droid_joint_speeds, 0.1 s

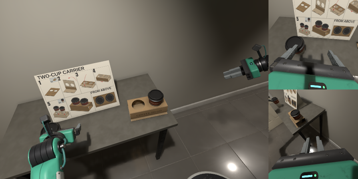R joints 19 60 -6 135 -108 69 7, 508 -259 221, 59 52 -62, 65 -76 -1, 22. L joints 39 71 -32 86 -104 46 -12, 702 576 158, 76 -11 -64, -25 -96 -13, 110. Torso joints 595. Base. Camera 278 420 689, 63 -32 -71, -50 -86 -6

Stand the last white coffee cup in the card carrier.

[0.00, 0.00, 0.00, 0.00, 0.00, 0.00, 0.00, 0.80, -0.03, -0.09, 0.14, -0.58, 0.46, -0.08, -0.27, 0.00, 0.000, 0.000, 0.000, 0.00]
